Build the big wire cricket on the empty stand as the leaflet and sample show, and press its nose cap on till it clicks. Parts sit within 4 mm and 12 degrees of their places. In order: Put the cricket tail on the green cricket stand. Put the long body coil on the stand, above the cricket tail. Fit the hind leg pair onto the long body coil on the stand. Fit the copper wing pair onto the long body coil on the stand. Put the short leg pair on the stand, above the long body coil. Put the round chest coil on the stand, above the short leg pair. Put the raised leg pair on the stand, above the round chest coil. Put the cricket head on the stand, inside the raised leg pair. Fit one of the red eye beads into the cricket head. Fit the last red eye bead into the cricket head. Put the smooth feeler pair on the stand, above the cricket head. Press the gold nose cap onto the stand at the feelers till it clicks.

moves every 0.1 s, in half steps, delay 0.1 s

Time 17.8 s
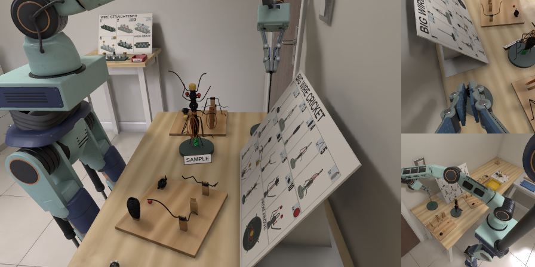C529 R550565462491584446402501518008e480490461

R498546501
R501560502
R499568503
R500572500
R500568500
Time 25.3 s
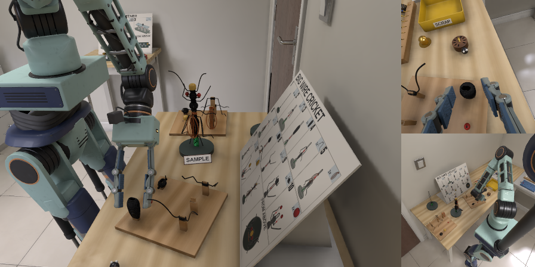C529 R456608369495577436400500508051e439476379

R500500500500500500460
R500500500500500500460
R500500500500500500460
R500500500500500500463
hold
hold
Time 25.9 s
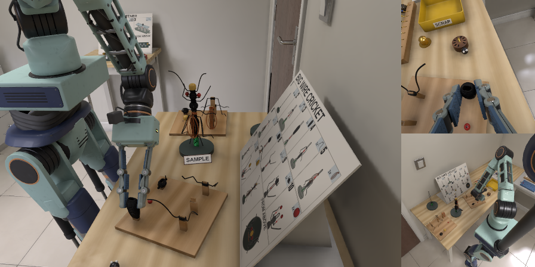C529 R456608369495577436400500508026e439476379

R500498500
R500492500
R500488500
R500484500
R500484500
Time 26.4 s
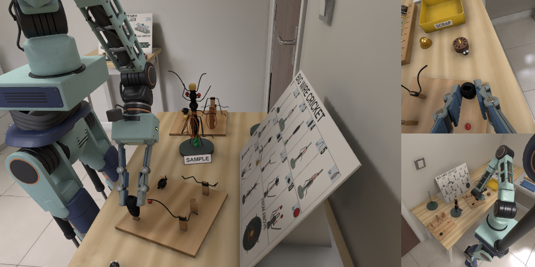C529 R456605369495577436400500508026e438474380

R500484500
R500490500
hold
hold
hold
R500486500
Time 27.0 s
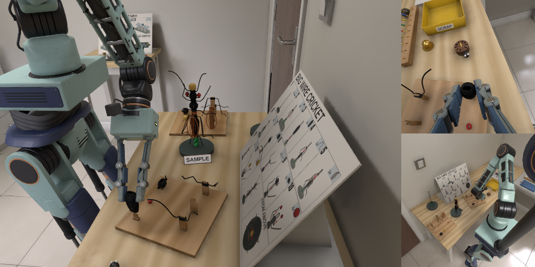C529 R456603369495577436400500508026e437471381

R500470500
R500458500
R505452503500496500500
R524450509501488502500
R547448517501478502500e482454535
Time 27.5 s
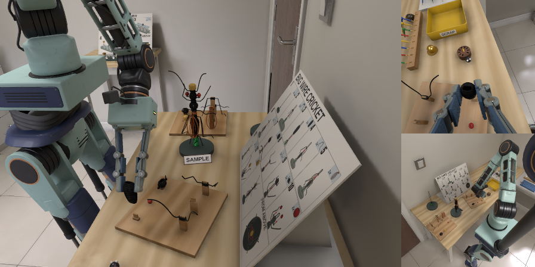C529 R457594369497577436400500506026e432460388

R568448523500472500500
R577450526499468498500
R581452531500464500500
R577456533500462500500
R572460536500462500500
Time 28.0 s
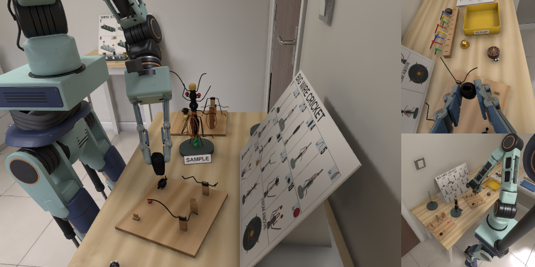C529 R476580376514577438403500477026e428449398

R567462542499462498500e481476527
R563466547501462497500
R555472550502464499500
R552474553500462500500
R551478555500462500500
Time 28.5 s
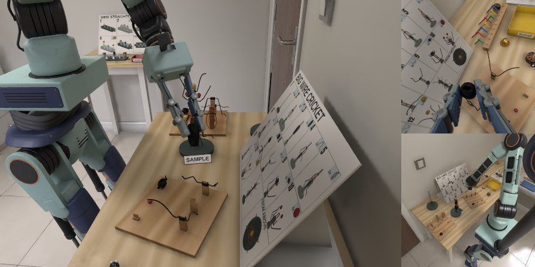C529 R493571388535577447416500445026e424443406

R549480558500462500500
R550478560500464500500
R548480559502464499500
R548480559501462497500e492492507
R548480559501462497500e492496502
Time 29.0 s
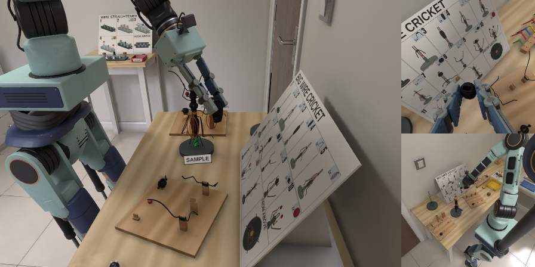C529 R506565404551577462440500420026e423440411

R549480558500462500500e495496506
R551478562500462500500e499496509
R549478564502464499500
R548478567502464499500
R545480572500462500500
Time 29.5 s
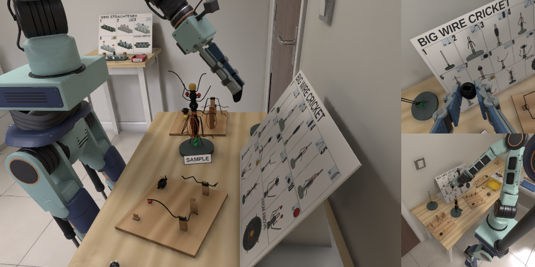C529 R519560421561577482471500404026e423439414

R541480577499462498500
R539480584501464497500
R535480585502466499500
R531484585500468500500
R533488572500474500500
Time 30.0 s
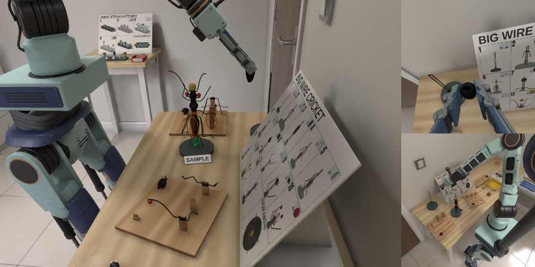C529 R530554443564577503505500400026e428438420

R534496554500482500500
R528502535502490499500
R519502519
R511500509
hold
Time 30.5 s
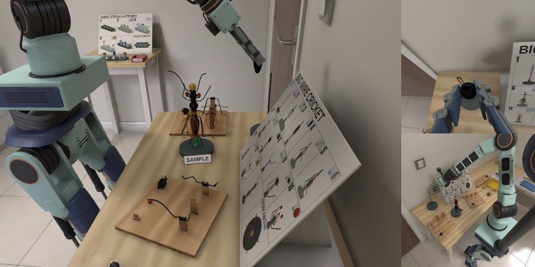C529 R536554454563577511516501401026e433440422

hold
hold
hold
hold
R508500506500498500500e507506496
R518502511
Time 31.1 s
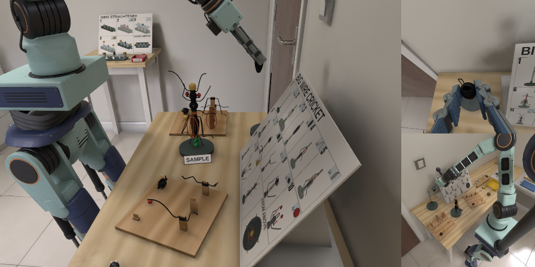C529 R537554454563577511516501401026e434441421

R528504516
R534502521500498500500
R536502522
R533500519499498498500
R526500515
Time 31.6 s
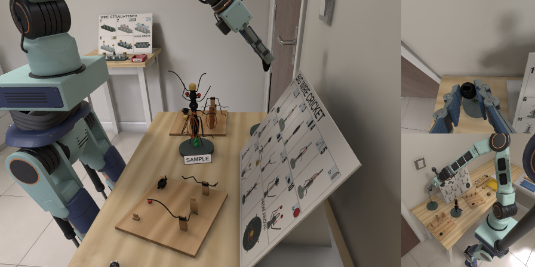C529 R545555460563577512518501402026e441445421

R516500510
R508502506500500500500
R504504501
R500508500
R500510500
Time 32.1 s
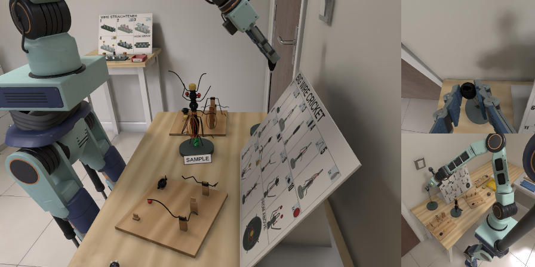C529 R548556461563577512518500402026e444447421

R500512500
R500514500
hold
hold
hold
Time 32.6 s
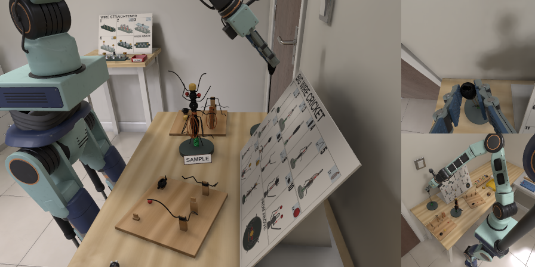C529 R548559461563576512518500402026e445448421

R500512500
R500526500
R500542500
R498560501
R500580500
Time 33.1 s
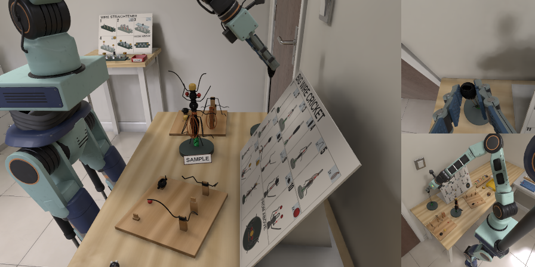C529 R548562461565575512519499402026e450453417

R502582499501500504500
R497580499
R499586498
R497582499
R497580499
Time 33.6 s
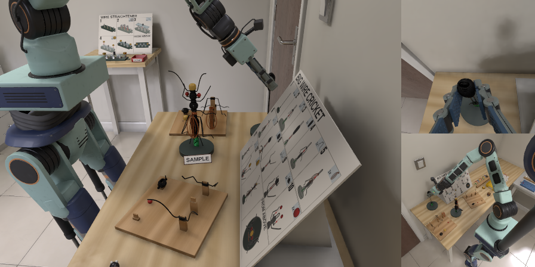C529 R548580461564576512519500402025e460468408

R497576499
R497562499
R496554499
R498534501498500501512
R497514499
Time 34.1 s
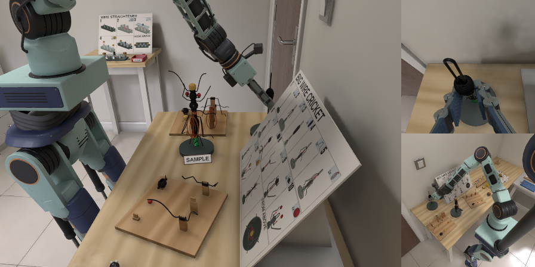C529 R548594461564576512518500402024e466479405

R497506499501500502500
hold
hold
hold
R493490498
